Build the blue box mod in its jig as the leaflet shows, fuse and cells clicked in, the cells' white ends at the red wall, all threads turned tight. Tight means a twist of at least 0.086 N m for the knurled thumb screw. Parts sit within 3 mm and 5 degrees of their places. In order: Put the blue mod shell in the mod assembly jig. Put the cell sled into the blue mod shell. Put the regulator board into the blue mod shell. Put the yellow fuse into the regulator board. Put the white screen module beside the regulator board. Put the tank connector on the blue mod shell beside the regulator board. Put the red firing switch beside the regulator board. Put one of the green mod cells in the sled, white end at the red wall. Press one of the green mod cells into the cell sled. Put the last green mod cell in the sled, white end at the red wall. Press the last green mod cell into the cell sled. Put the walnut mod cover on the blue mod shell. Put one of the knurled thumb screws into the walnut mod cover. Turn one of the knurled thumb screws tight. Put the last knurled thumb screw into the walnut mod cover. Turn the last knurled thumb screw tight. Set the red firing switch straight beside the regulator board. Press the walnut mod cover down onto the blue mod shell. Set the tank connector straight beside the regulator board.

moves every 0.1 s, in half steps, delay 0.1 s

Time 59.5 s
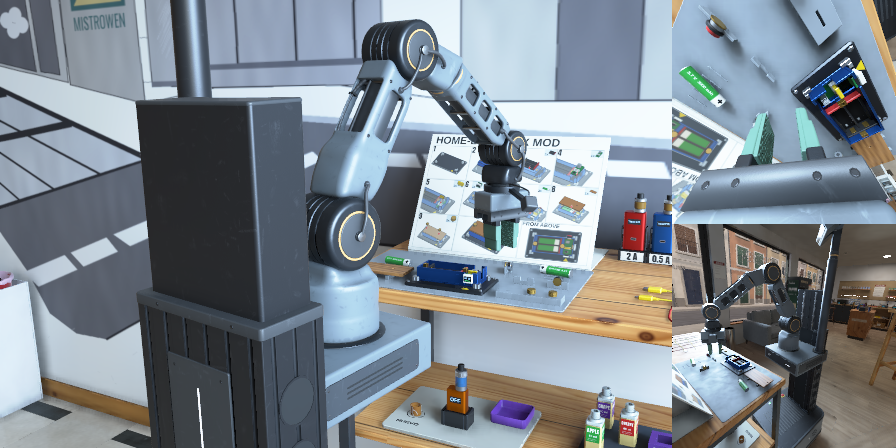C513 R580596594499600499416499446030e527500547

R542514539502442499500
R526526523502464499500
R512534511502482499500
R504532502
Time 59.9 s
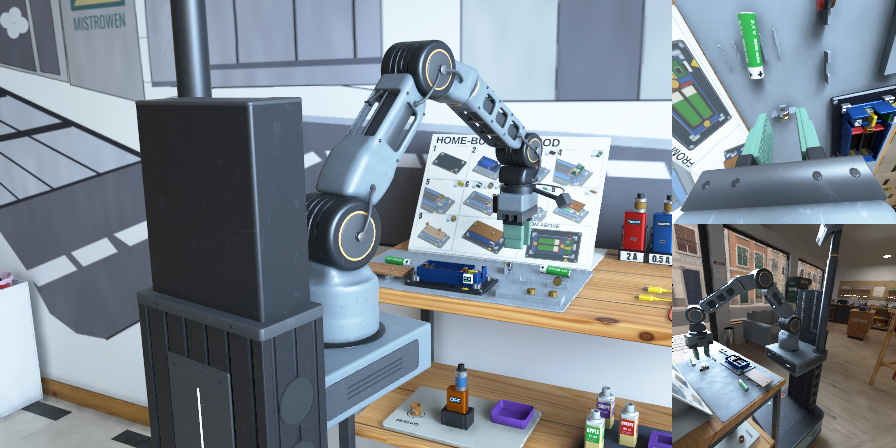C513 R589599602500600499447499415030e535507553

R500524500
R500516500
R500508500
R499504498
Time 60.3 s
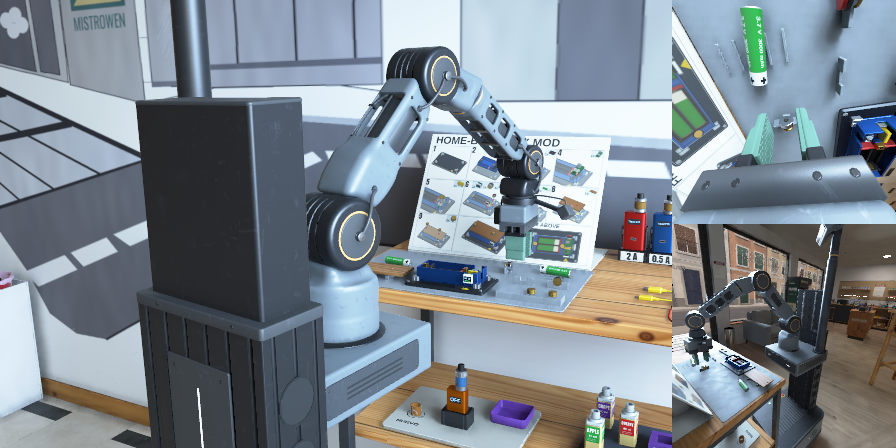C513 R590605603500600500449500414030e537509555

hold
R500500500
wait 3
R500506500
R500512500498502501500
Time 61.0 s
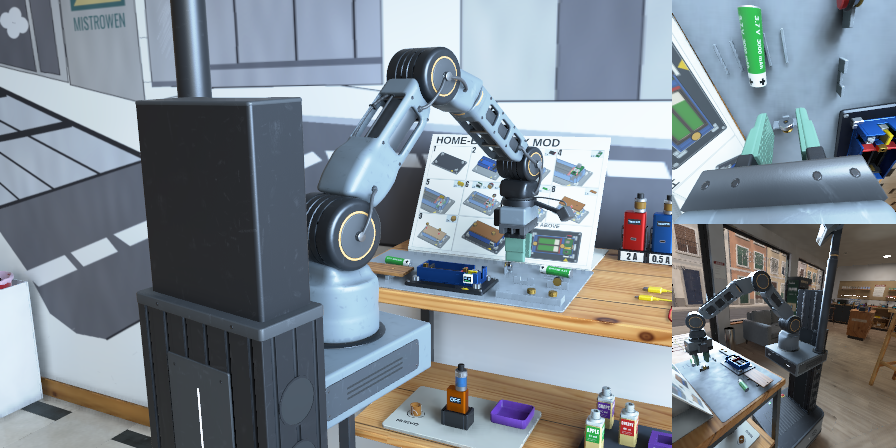C513 R590605603500600500449500414030e537510555

R500520500
R500524500
R500520500
R500512500
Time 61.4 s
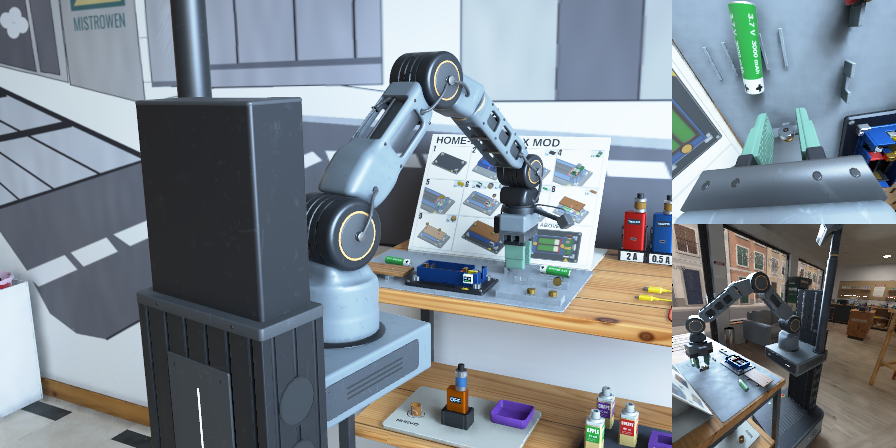C513 R590609603500600499448499415030e538511556

hold
hold
R500500500500500500470
hold
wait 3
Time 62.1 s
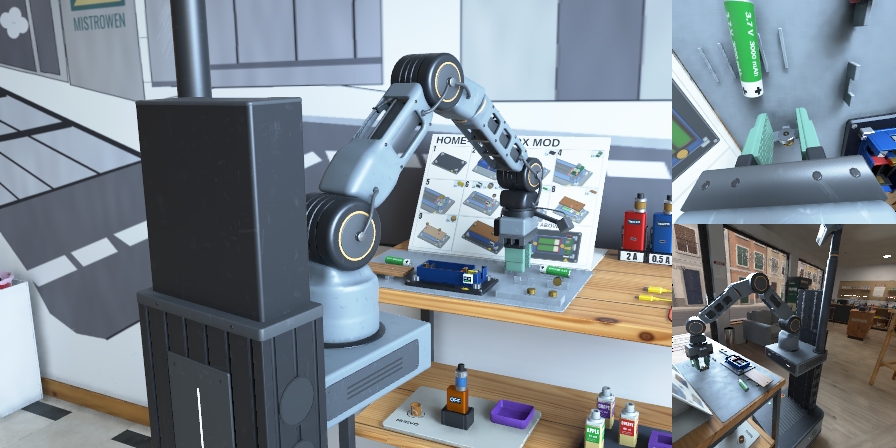C513 R590610603500600499448499415030e538512557

hold
hold
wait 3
R500494500
R500484500
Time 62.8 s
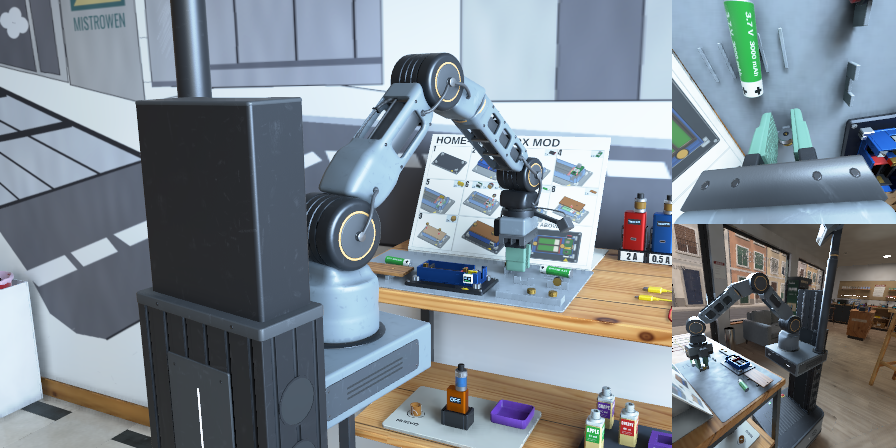C513 R590610603500600499448499415019e538512557

R499464498
R497448495
R487444482
R475454464
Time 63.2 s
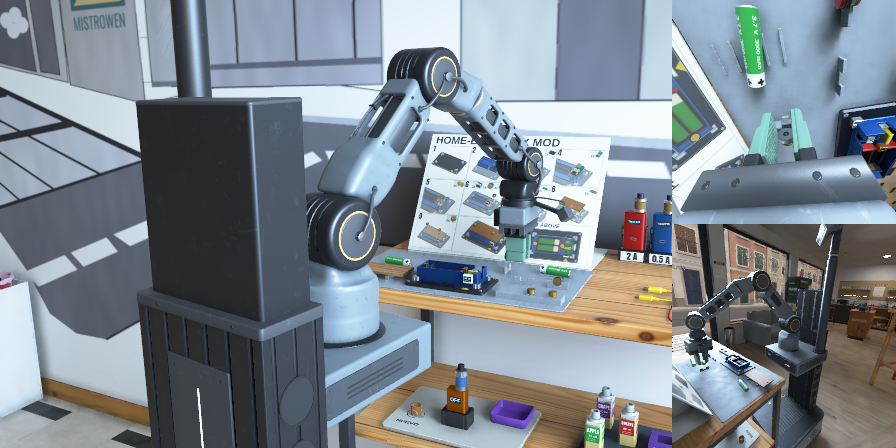C513 R589604602500600499448499415019e536509554

R459472441
R444488422
R439498416
R443502421500498500500
